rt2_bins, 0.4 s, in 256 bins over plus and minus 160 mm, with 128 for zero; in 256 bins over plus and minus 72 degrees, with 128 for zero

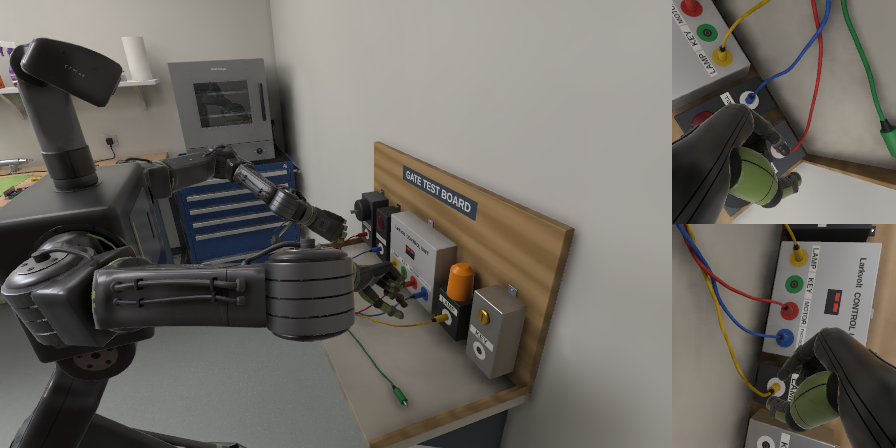R 562 -135 95, 58 -50 -64, 66 75 1, 11, tips 15 28 124, 15 65 125, 6 44 74, -10 40 66, -22 39 60. L 555 261 92, 54 69 -48, -60 72 36, 11, tips 15 -29 124, 16 -65 125, 6 -44 74, -10 -40 66, -21 -39 60. Base. Camera 250 -684 585, 28 86 -42, 94 -33 -4

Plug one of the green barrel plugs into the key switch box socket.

0 106 91 122 129 128 102 227 128 128 128 128 128 128 128 128 128 128 128 128 128 128 128 106 133 123 117 120 153 227 128 128 128 128 128 128 128 128 128 128 128 128 128 128 128 128 128 128
